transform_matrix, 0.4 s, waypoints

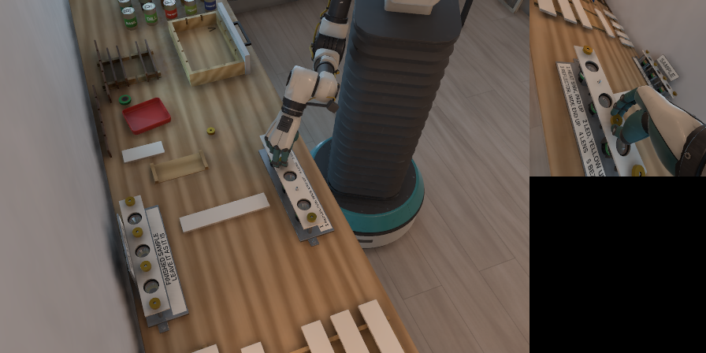R 520 -304 88, 4 -1 -100, 94 -33 4, 15, tips 10 32 123, 24 59 124, 6 65 125, -10 43 56, -22 42 51. Base. Camera 1378 -222 1158, -59 -10 -80, -16 99 0
matrix: 0.327 0.944 0.042 0.520 0.945 -0.327 -0.008 -0.304 0.006 0.043 -0.999 0.088; gripper: 0.015; thumb: 0.010 0.032 0.123; index: 0.024 0.059 0.124; middle: 0.006 0.065 0.125; ring: -0.010 0.043 0.056; little: -0.022 0.042 0.051
base: 0.000 0.000 0.000

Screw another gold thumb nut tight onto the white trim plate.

matrix: 0.783 0.621 0.031 0.521 0.622 -0.782 -0.038 -0.308 0.001 0.049 -0.999 0.088; gripper: 0.001; thumb: 0.024 0.060 0.112; index: 0.021 0.049 0.120; middle: 0.005 0.048 0.118; ring: -0.011 0.043 0.056; little: -0.021 0.041 0.051
